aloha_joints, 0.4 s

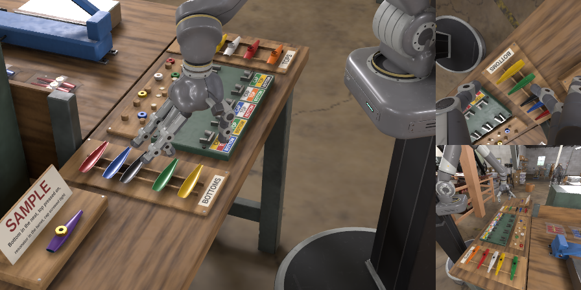R joints -13 24 -5 111 -10 50 -19, 564 79 113, 4 1 -100, 98 21 4, 103, tips 0 -69 176, 30 124 158, 0 57 178, -30 124 158. Torso joints 794. Base. Camera 790 1213 976, -19 -78 -60, -97 23 1
[-0.228, 0.414, -0.086, 1.938, -0.179, 0.875, -0.327, 0.68, 0.000, -0.069, 0.176, 0.030, 0.124, 0.158, 0.000, 0.057, 0.178, -0.030, 0.124, 0.158, 0.794, 0.000, 0.000, 0.000]

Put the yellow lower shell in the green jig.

[-0.400, 0.523, -0.252, 1.933, -0.061, 0.747, 0.368, 0.47, 0.000, -0.055, 0.176, 0.030, 0.125, 0.157, 0.000, 0.036, 0.164, -0.030, 0.125, 0.157, 0.794, 0.000, 0.000, 0.000]
